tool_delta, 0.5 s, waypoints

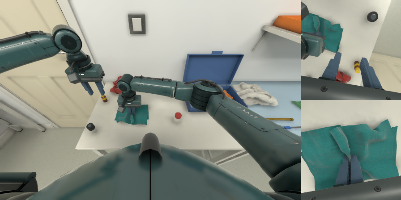R -103 476 334, -1 100 -2, -100 -1 0, 3. L -236 307 324, 0 100 0, -100 0 1, 40. Base. Head 0 48. Camera 490, 0 74 67, 100 0 0

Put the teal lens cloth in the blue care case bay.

R500500476500500500497 L500500500 B500500500 E499500
